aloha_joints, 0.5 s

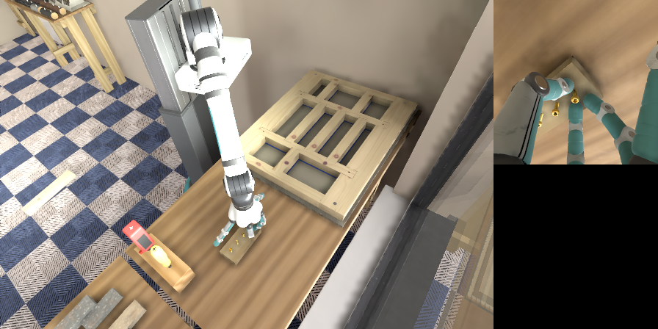R joints 55 56 80 0 44 -35, 417 -513 43, 0 0 -100, 94 -34 0, 20, tips 0 -18 147, 113 -37 129, 10 14 147, -11 15 147, -113 -37 129. Torso joints 732. Base. Camera 664 -886 900, -32 55 -77, 92 37 -11
[0.963, 0.985, 1.395, 0.001, 0.760, -0.619, 0.12, 0.000, -0.018, 0.147, 0.113, -0.037, 0.129, 0.010, 0.014, 0.147, -0.011, 0.015, 0.147, -0.113, -0.037, 0.129, 0.732, 0.000, 0.000, 0.000]

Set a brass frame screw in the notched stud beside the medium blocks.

[0.963, 0.988, 1.396, 0.001, 0.754, -0.619, 0.06, 0.000, -0.013, 0.147, 0.113, -0.036, 0.129, 0.007, 0.010, 0.147, -0.008, 0.011, 0.147, -0.113, -0.036, 0.129, 0.732, 0.000, 0.000, 0.000]
